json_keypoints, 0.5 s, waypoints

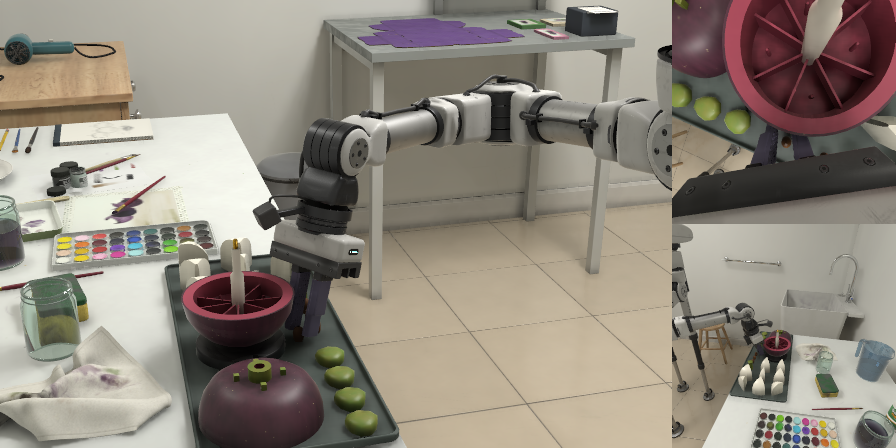R 717 -2 25, 20 23 -95, 74 -67 0, 19. Camera 694 1032 568, -2 -93 -37, -100 2 -1
{"arm": {"points": [692.6, -30.0, 139.2, 702.6, 10.6, 25.0, 731.6, -15.4, 24.9]}}

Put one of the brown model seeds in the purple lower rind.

{"arm": {"points": [692.9, -29.9, 137.3, 704.4, 9.2, 23.1, 730.4, -14.1, 23.1]}}
